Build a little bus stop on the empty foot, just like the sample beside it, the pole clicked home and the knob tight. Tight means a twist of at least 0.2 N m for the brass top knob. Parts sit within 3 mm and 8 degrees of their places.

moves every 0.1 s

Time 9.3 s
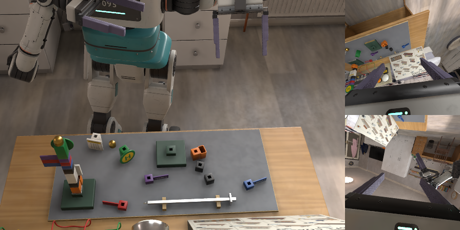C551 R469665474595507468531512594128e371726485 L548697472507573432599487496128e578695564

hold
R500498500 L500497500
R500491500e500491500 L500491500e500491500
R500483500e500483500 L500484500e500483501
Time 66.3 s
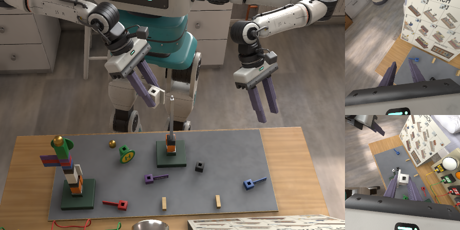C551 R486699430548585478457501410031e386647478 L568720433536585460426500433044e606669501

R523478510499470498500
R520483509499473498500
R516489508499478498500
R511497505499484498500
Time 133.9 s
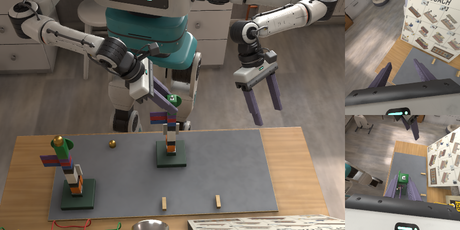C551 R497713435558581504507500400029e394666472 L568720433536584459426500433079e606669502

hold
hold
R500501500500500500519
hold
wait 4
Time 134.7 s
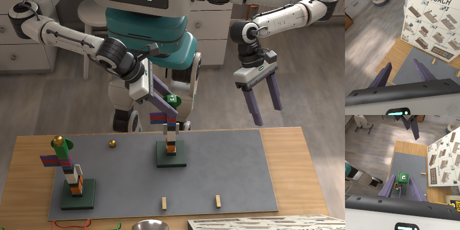C551 R497713435558581504507500400048e394666472 L568720433536584459426500433079e606669502

hold
hold
R490493499 L489495505502496502500
R478487500e483493505 L477489511504493504491
R466486503500501500500e473492509 L463484519507494507500
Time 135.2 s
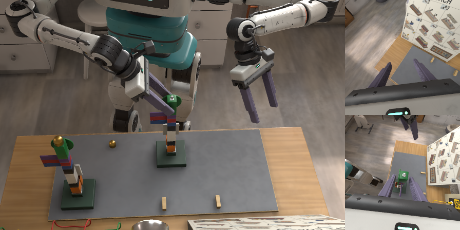C551 R493710435558581504507500400048e391664473 L564718435536586463430499429079e605666496

R460491507501502500500e464495514 L454483526510496510471e486477470
R453498512501504500500e456500521 L449484530512500511500e485474472
R446504516500507501500e448501529 L445487532512504511500
R443505516500512502500e449500534 L441494530512507511500
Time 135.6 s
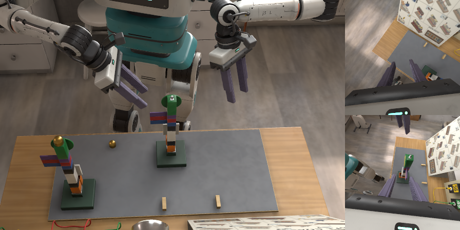C551 R473709440558581500500500400048e371664482 L542711447523595478430500429050e598656484

R442503514501515502500e452497539 L440502526512509511500
R442501513501515502500 L440511519511509510500
R441500513501515501500 L439517513509508508500
R441500514501516501500 L440523506507506506500
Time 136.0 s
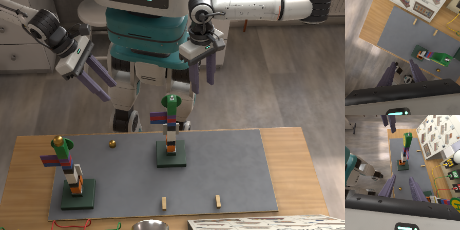C551 R447709445555582486477500403048e351663501 L516715456508599491422501438050e585648469

R441500514501515501500 L442527501505505505500e454494463
R442500515501514501500 L444530497504504504500
R442500515501514500500 L445532495503503504500
R442501515500514500500 L446534492502503503500
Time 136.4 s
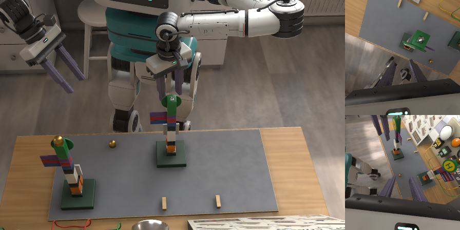C551 R421709452550583475455500411048e339665525 L492727455503600497419501442050e564648453

R442500516500513500500 L448535490502503503500
R445500515500512500500 L449536489
R451501514500512500500 L450537488500501502500
R459501512500510500500 L451538488500501502500e451521491
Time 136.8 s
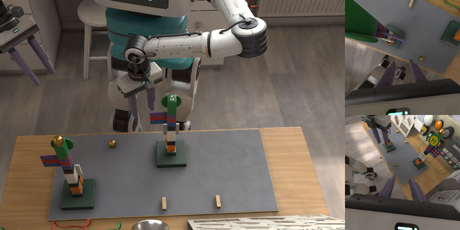C551 R397709458545582465439500421048e336667549 L470742451502600500417501444050e541656444

R467501509500507500500 L453538487
R477500506501505500500 L456537487
R486500504501503500500 L460536488
R493500502 L469533490499501501500
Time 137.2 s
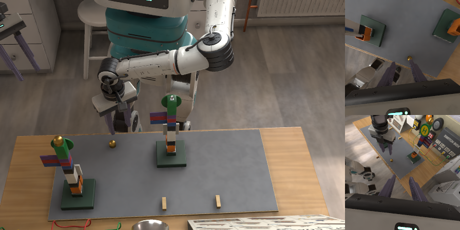C551 R386710461542582461432500426048e336667558 L451758446501600501417501444050e521667443

L477528492
L487521495
L495515498
L499508499
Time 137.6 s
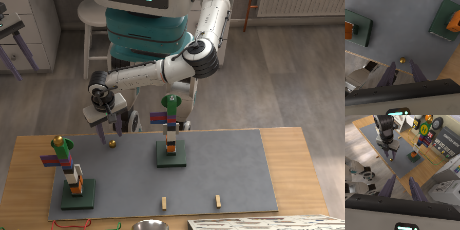C551 R385710461542582461432500426048e336667558 L444767444501600500416501445050e514674445

L500503499500500501500
hold
hold
L500511500500501500500e497503501
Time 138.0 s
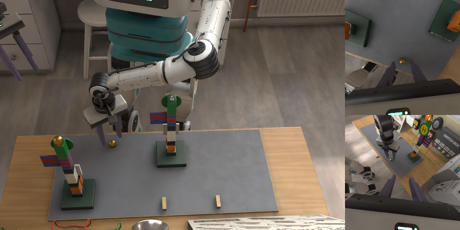C551 R386710461542582461432500426048e336667558 L444768443500600500416500445050e515674445

L500521500
L500521501
L501515500500500500466
L500508500
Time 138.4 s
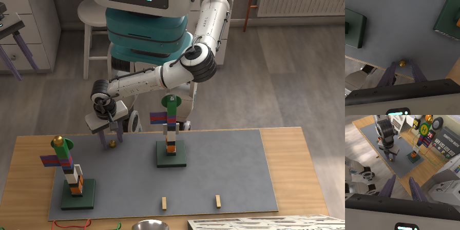C551 R386710461542582461432500426048e336667558 L445776444500600500416500446050e513678445

L499503499
hold
hold
hold
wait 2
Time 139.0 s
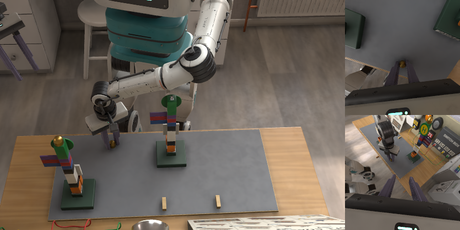C551 R386710461542582461432500426048e336667558 L444777443500600500416500446024e513679446

L501488500
L503475500500499500500
R500500500 L509461499500495500500e513474495
Re500499501 L515453498500491500500e521468494
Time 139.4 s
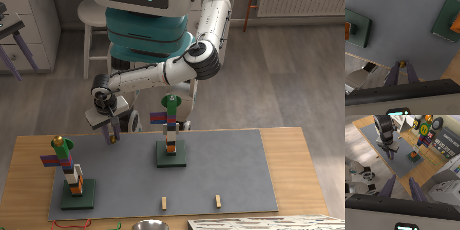C551 R386710461542582461432500426048e336666559 L446767443500600500418500443024e517673444

L521448496500488500500e527466496
Re500503501 L525448496501487500500e531470498
L526447496501485500500e532471500
L528448496500484499500e531470503
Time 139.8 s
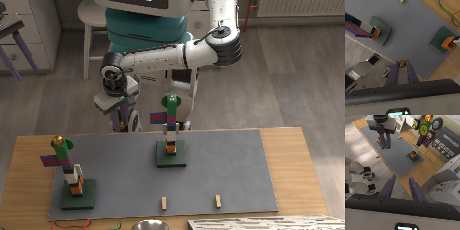C551 R386709461542582461432500426048e336667558 L456744441499600500431499428024e530659443

L529450497501483499500e530471506
L528448497501482499500
L528448497501482500500
L530450497500482500500
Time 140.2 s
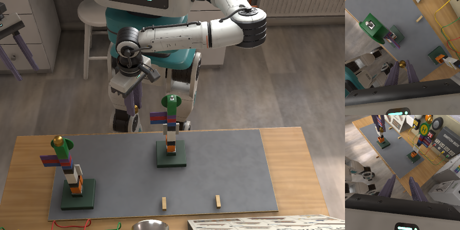C551 R386710461542582461432500426048e336667558 L469722440499600500452499412024e544647447

L532452495500484499500
L534454494501486499500
L534459492501489499500
L533466491500492499500
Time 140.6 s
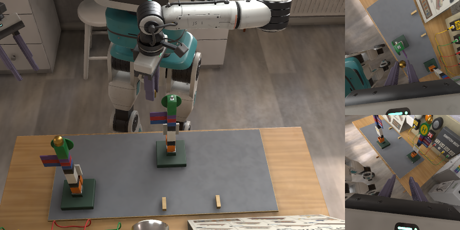C551 R386710461542582461432500426048e336667558 L483702438499600500472500404024e557640453

L529474492500495499500e521491513
L524482494500496499500
L518494495
L512505496500499499500
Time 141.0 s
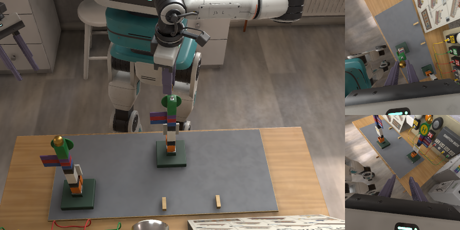C551 R386710461542582461432500426048e336667558 L494694435500600500478500402024e565638458

L506511498500499500500
L502511499
L501507500
hold
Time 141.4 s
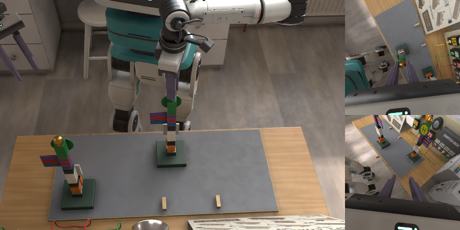C551 R386710461542582461432500426048e336667558 L496698435500600500479500402024e567640458

hold
hold
L499500500
L499500499
L499502499
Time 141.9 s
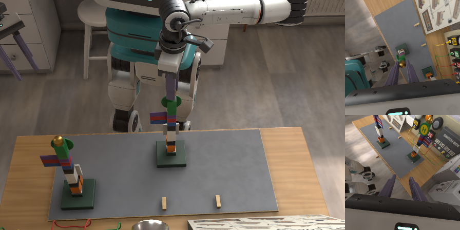C551 R386710461542582461432500426048e336667558 L496698434500600500479500402024e567640457

L499504499
L500504500
L500504500
L500505500
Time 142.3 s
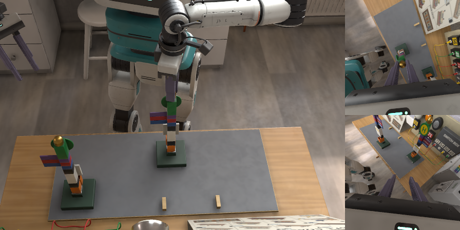C551 R386710461542582461432500426048e336667558 L496700434500600500479500402024e567641457

L500506500
L500500499
L500495500
hold
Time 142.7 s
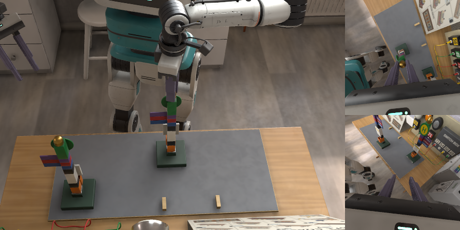C551 R386710461542582461432500426048e336667558 L496700434500600500479500402024e567641457

hold
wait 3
L500501500
L501501500
hold
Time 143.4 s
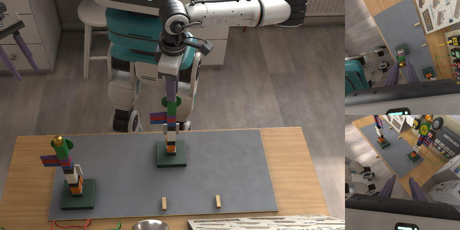C551 R386710461542582461432500426048e336667558 L496700434500600500479500402024e567641457

hold
L500500501
L499500502
L498500501
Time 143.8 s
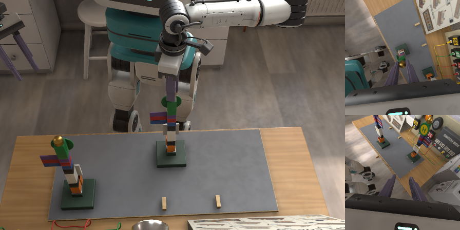C551 R386710461542582461432500426048e336667558 L496700435500600500479500402024e567641457

hold
L498500500
L498500499
L498500499500500500500
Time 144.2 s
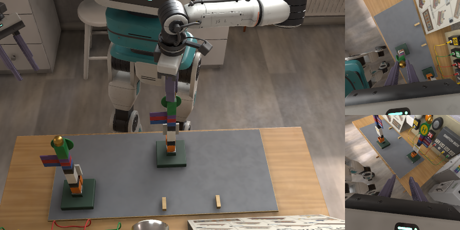C551 R386710461542582461432500426048e336667558 L495700434500600500479500402024e567641457

L499500498
hold
L500500498
L500500498
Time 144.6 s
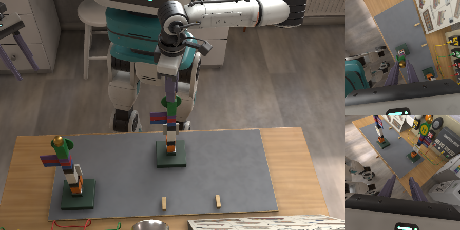C551 R386710461542582461432500426048e336667558 L496700434501600500479500402024e566641457

L501500498
L501500499
L501500500
L500501500
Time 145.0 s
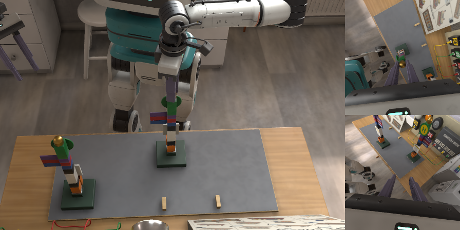C551 R386710461542582461432500426048e336667558 L496700434500600500479500402024e567641457

L499502500
L499504500
L499505500
L499505500
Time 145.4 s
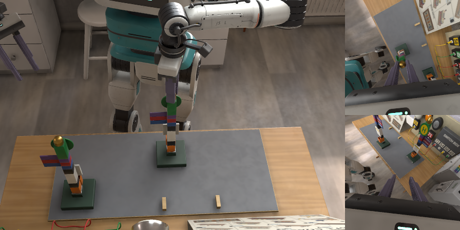C551 R386710461542582461432500426048e336667558 L496701434500600500479500402024e567641457

L499506500
L499508499
L500500499
hold
hold
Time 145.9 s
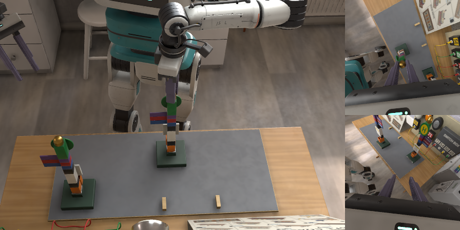C551 R386710461542582462432500426048e336667558 L496701434500600500479500402024e567642457

L499500500
hold
hold
L499500500500525500500
L499500500500550500500
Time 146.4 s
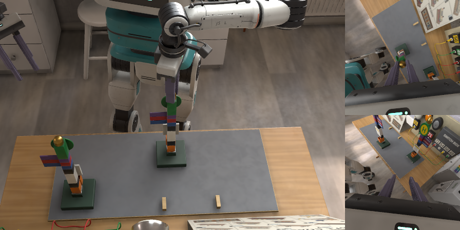C551 R386710461542582461432500426048e336667558 L496701434500600500465500406024e567642456

L499500499500559500500e499507497
L499500500500560500500
L499500500500560500500
L499500500500560500500e499507497
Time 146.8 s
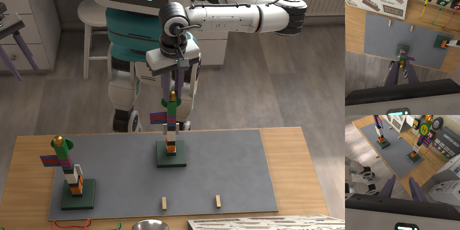C551 R386710461542582461432500426048e336667558 L496701434500600500405500468024e567646455

L499500500500560500500
L499500500500560500500
L500500500500559500500e499506498
L500500500500559500500
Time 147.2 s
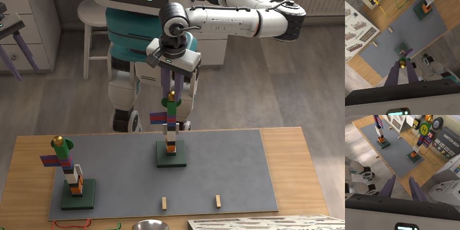C551 R386710461542582461432500426048e336667558 L496701434500600500416500554024e567649454

L500500500500560500500
L500500500500560500500e499505498
L500500500499559500500
L500500500499559500500
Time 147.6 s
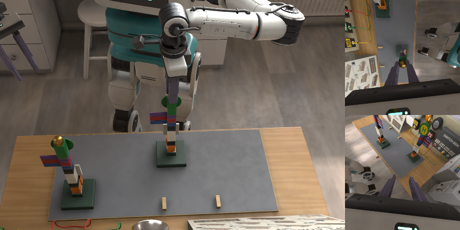C551 R386710461542582461432500426048e336667558 L496702435500600500490500600024e566652453

L500500499500559500500
L500500499499559500500e499503499
L500500500499560500500e501494502
L500500499500560500500
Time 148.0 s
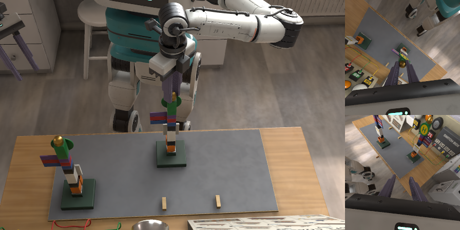C551 R386710461542582461432500426048e336667558 L496702435500600500572500570024e566653453

L500500499500559500500e499502499
L500500499500559500500
L499500500500560500500e501496501
L499500499500560500500e502494502
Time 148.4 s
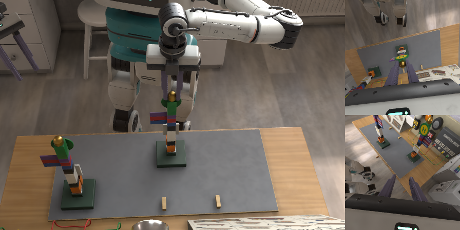C551 R386710461542582461432500426048e336667558 L496702435500600500599500487024e566653452

L500500499500559500500
L499500499500555500510
L499500499500536500509
L499500499500515500500
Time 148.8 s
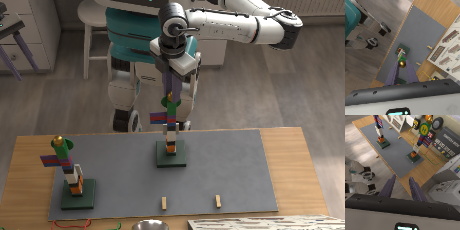C551 R386710461542582461432500426048e336667558 L496702434500600500564500423024e565655452

hold
L500501500
hold
hold
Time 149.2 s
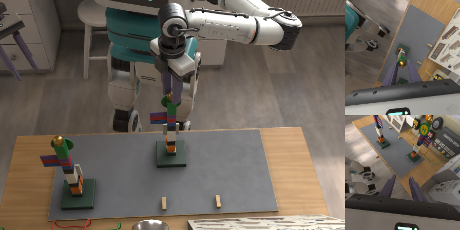C551 R386710461542582461432500426048e336667558 L495702434500600500561500421033e565655452

hold
hold
L500500500500475500500e502494502
L500500500500450500500
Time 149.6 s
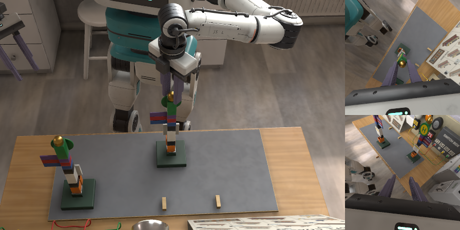C551 R386710461542582461432500426048e336667558 L496702434501600500580500439033e566654452

L500499500500441501500
L500500500500441500500e503493503
L500500500500441500500
L499499500500441500500
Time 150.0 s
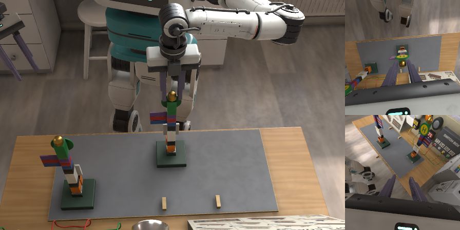C551 R386710461542582461432500426048e336667558 L496702434500600500599500513033e566651453

L500500500500440500500e500493502
L500500500500440500500
L500500500500441500500e501492503
L500500500500441500500
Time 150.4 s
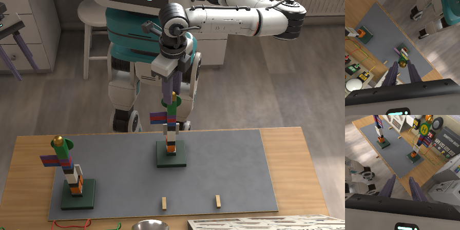C551 R386710461542582461432500426048e336667558 L496702434500600500542500591033e567648454

L500500500500441500500
L500500500500441500500e500491503
L500500500500440500500
L500499500500440500500
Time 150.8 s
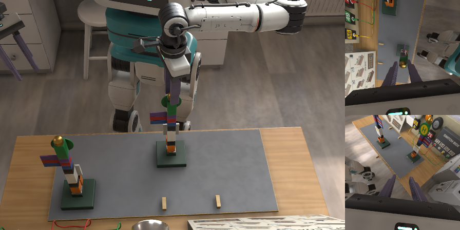C551 R386710461542582461432500426048e336667558 L495702434500600500455500589033e567645456

L500500500500441500500e500492503
L500500500500441500500
L500500501500441500500e500491503
L500500500500441501500
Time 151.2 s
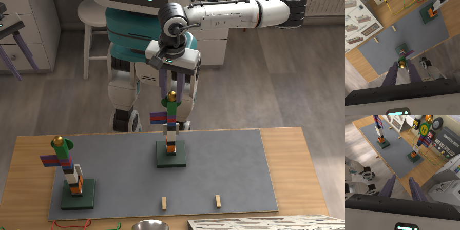C551 R386710461542582461432500426048e336667558 L496702434500600500402501521033e567641457

L500500500500440501500e500491504
L500500500501440500500
L500499500500441500500
L500500500500441500500e499489505
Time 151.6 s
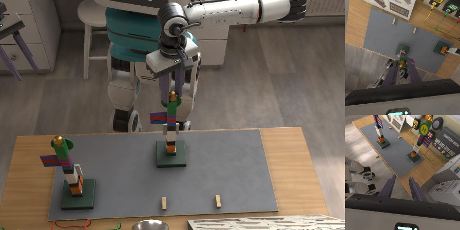C551 R386710461542582461432500426048e336667558 L496702434500600500423500436033e567638458

L500500500500441500500
L500500500500444500481
L500500500500464500500
L500500500500486500500
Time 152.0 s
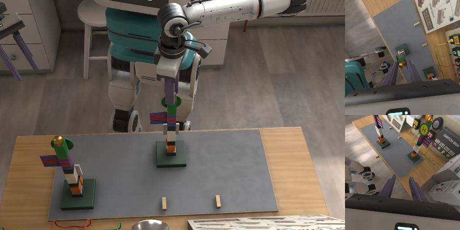C551 R386710461542582461432500426048e336667558 L496702434500600500478500402032e566634460

hold
hold
hold
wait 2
L500500499500525500500e501502499
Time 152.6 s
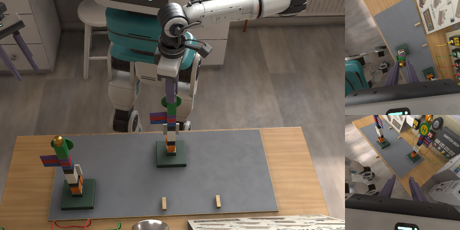C551 R386710461542582461432500426048e336667558 L496702434500600500474500403024e566634460

L500500499500550500500
L500500500500559500500
L500500499500559501500e502509497
L500500499500559500500
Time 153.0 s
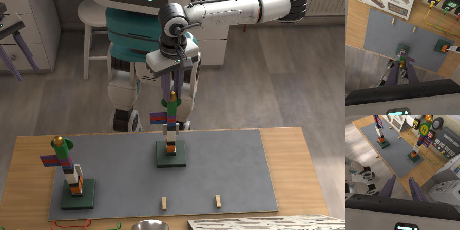C551 R386710461542582461432500426048e336667558 L496702434500600500409500458024e567638458

L499500499500559500500
L500500499500559500500e501508497
L500500499500560500500
L499501500500560500500
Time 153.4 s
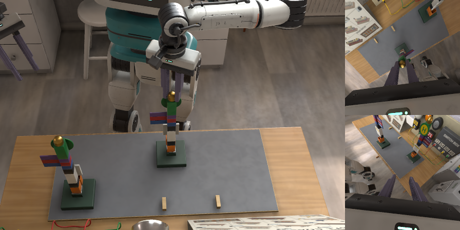C551 R386710461542582461432500426048e336667558 L496702434500600500411500545024e567642457

L499501499500559500500e500507497
L499500499500559500500
L499500499500560500500
L499500500500560500500e501507498
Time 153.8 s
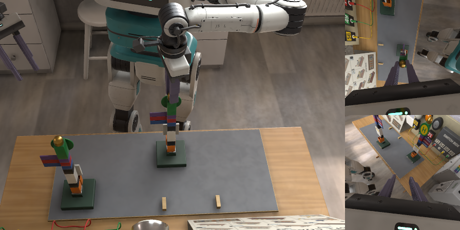C551 R386710461542582461432500426048e336667558 L496702434500600500480500598024e567645455

L499500500500559500500
L499500500500559500500
L499500500500560500500e498507497
L499500500500560500500
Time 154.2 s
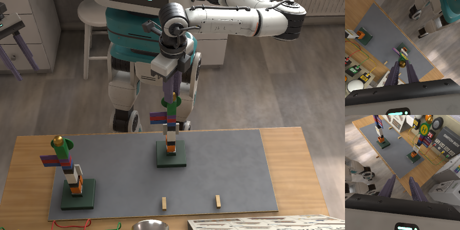C551 R386710461542582461432500426048e336667558 L496702434500600500564500577024e567649454

L499500500500559500500e499506498
L499500500500559500500
L499500500500560500500
L499500500500560500500e499505498
